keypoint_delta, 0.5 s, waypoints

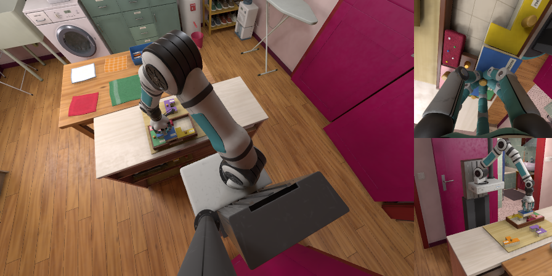R -266 771 421, 2 100 0, -22 0 -97, 10, tips 0 -13 145, 12 -4 146, 8 11 145, -8 10 145, -12 -4 145. Base. Camera 869, 0 90 43, 100 0 0

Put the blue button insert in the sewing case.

R500510500498500491502500510t500515491i478507485m488483486r513483486l520506486 B500500500
